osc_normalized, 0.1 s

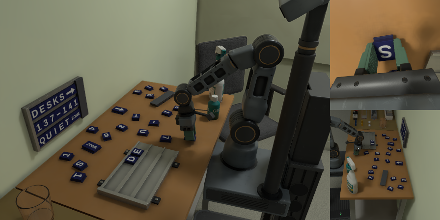R 269 29 34, -19 -1 -98, -4 100 0, 33. Base. Camera 111 970 690, 24 -84 -49, -96 -27 0

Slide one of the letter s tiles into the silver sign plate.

[0.056, 0.035, 0.039, 0.000, -0.002, -0.014, 0.49, 0.000, 0.000, 0.000]
